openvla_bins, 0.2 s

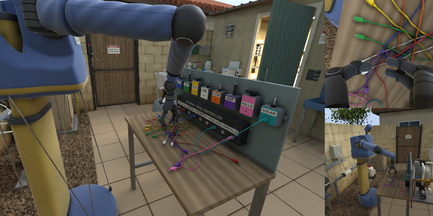R 44 112 1064, -1 94 34, 71 -23 67, 30, tips 0 -27 158, 15 25 160, -15 26 160. Base. Camera 550, 2 -94 -33

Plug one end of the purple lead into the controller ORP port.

137 95 100 128 136 132 51 128 128 128 128 128 128 128 128 128 128 128 128
